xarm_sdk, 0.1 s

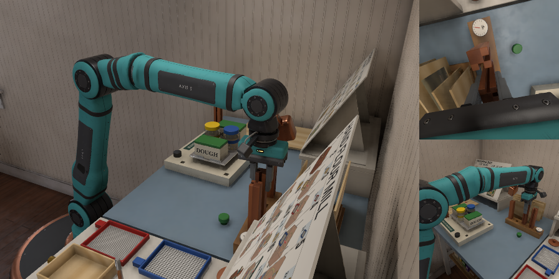R 716 -322 138, 0 0 -100, -95 31 0, 26. Base. Camera 674 -1053 616, -10 89 -44, 99 11 -2
arm.set_servo_cartesian([716.4, -322.2, 138.3, -179.8, -0.1, -108.3])
arm.set_gripper_position(198)
base.move(0.0, 0.0, 0.0)

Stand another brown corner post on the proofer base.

arm.set_servo_cartesian([716.4, -321.2, 169.8, -179.8, -0.1, -108.3])
arm.set_gripper_position(0)
